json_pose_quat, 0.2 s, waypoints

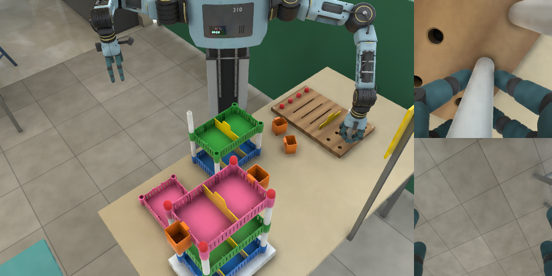R 232 -449 325, 0 0 -100, 98 22 0, 112, tips 19 -66 131, 19 66 131, -19 66 131, -19 -66 131. L 369 507 35, 3 -1 -100, 34 94 0, 14, tips 18 15 130, 19 -16 131, -19 -6 127, -19 6 127. Base. Camera 1372 -21 1144, -67 -5 -74, -2 100 -5
{"right": {"position": [0.232, -0.449, 0.325], "rotation": [0.000, 0.626, 0.780, 0.000], "gripper": 0.112, "thumb": [0.019, -0.066, 0.131], "index": [0.019, 0.066, 0.131], "middle": [-0.019, 0.066, 0.131], "ring": [-0.019, -0.066, 0.131]}, "left": {"position": [0.369, 0.507, 0.035], "rotation": [0.014, 0.173, 0.985, -0.002], "gripper": 0.014, "thumb": [0.018, 0.015, 0.130], "index": [0.019, -0.016, 0.131], "middle": [-0.019, -0.006, 0.127], "ring": [-0.019, 0.006, 0.127]}, "base": [0.000, 0.000, 0.000]}

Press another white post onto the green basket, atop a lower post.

{"left": {"position": [0.371, 0.502, 0.071], "rotation": [0.013, 0.184, 0.983, -0.003], "gripper": 0.000, "thumb": [0.018, 0.005, 0.126], "index": [0.019, 0.001, 0.124], "middle": [-0.019, 0.000, 0.124], "ring": [-0.019, -0.001, 0.124]}}
